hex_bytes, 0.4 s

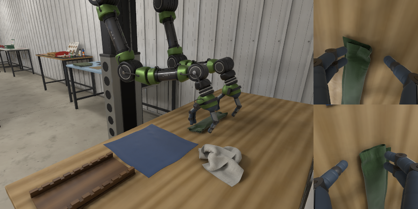R 194 385 790, -12 99 11, -72 -16 68, 69, tips 0 -44 145, 12 43 146, -12 42 147. L 357 384 964, -12 99 10, 76 16 -63, 70, tips 0 44 145, 12 -43 147, -12 -43 146. Base. Camera 1279, 0 34 94, 100 1 0

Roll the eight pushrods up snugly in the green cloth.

8008027F981E7FD7FE7298008008008008008008008008008078017ED7DD80D7FF70E800800800800800800800800800800800800
